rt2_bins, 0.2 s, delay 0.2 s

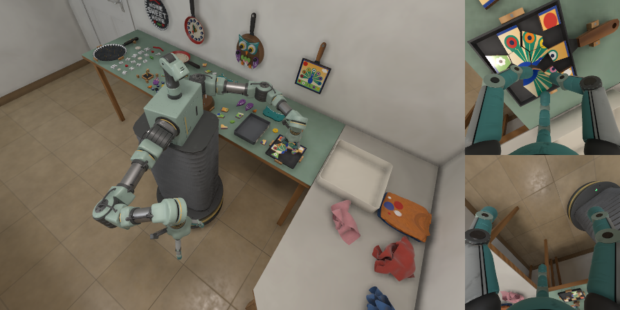R 312 -540 203, 0 0 -100, -31 95 0, 142, tips 0 -82 147, 71 41 147, -71 41 147. L 637 191 101, 3 26 -96, 14 95 27, 37, tips 0 21 143, 27 -10 146, -28 -10 146. Base. Camera 551 -760 1128, -16 58 -80, 94 33 5

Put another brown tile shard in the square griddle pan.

0 128 128 128 128 128 128 0 128 128 128 128 128 128 128 128 128 128 128 116 127 128 125 216 128 128 128 128 128 128 128 128 128 128 128 128
